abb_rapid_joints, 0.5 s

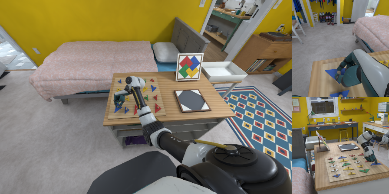R joints 38 -6 79 43 -97 -17, 544 -21 68, -38 41 -83, 73 68 0, 2, tips 15 34 124, 16 58 126, 6 44 72, -10 40 64, -21 39 58. Torso joints 300. Base. Camera 101 -33 636, 59 -27 -76, -39 -92 3
MoveAbsJ [38.3,-5.8,78.9,42.5,-96.9,-17.1], vmax, fine, tool0;
g_MoveTo 1.8;
Set_thumb [15.0,34.2,124.1];
Set_index [15.8,57.8,125.6];
Set_middle [6.2,44.1,71.7];
Set_ring [-9.6,40.1,63.5];
Set_little [-21.3,39.0,57.8];
Set_torso [299.7];
Set_base [0.0,0.0,0.0];

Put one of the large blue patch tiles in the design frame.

MoveAbsJ [22.0,14.7,102.8,49.9,-84.5,8.4], vmax, fine, tool0;
g_MoveTo 0.0;
Set_thumb [16.0,36.3,124.0];
Set_index [15.7,55.3,124.8];
Set_middle [6.2,43.8,72.2];
Set_ring [-9.6,40.2,63.3];
Set_little [-21.1,39.0,57.7];
Set_base [0.1,0.0,0.0];
